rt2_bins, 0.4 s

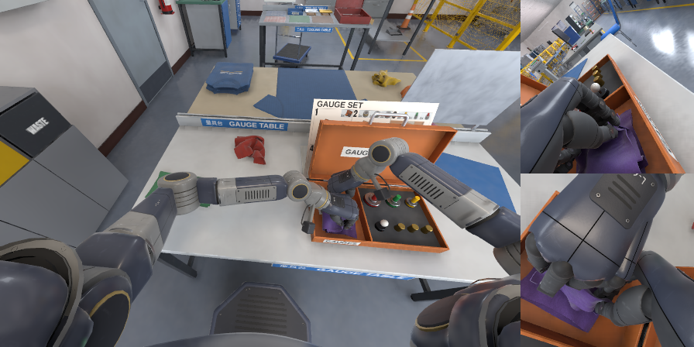R 445 -249 46, -3 -34 -94, 8 93 -35, 0, tips 15 37 125, 25 50 126, 8 53 126, -10 43 56, -22 42 51. L 360 -242 48, -2 -35 -94, 8 93 -35, 0, tips 14 -40 126, 24 -50 126, 5 -52 127, -10 -43 56, -22 -42 51. Base. Head 5 52. Camera 109 5 606, 61 5 -79, 9 -100 0

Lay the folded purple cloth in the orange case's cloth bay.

0 128 125 125 122 128 128 255 128 128 128 128 128 128 128 128 128 128 128 128 128 128 128 128 126 125 124 128 127 254 128 128 128 128 128 128 128 128 128 128 128 128 128 128 128 128 128 128 128 128
